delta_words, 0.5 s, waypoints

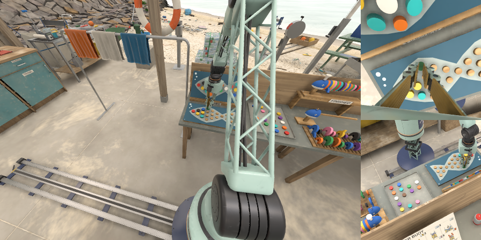R 250 713 841, 0 100 0, 73 0 -69, 14. Base. Camera 772, 0 73 68, 100 0 0

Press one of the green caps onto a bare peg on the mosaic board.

R down 10 B500500500
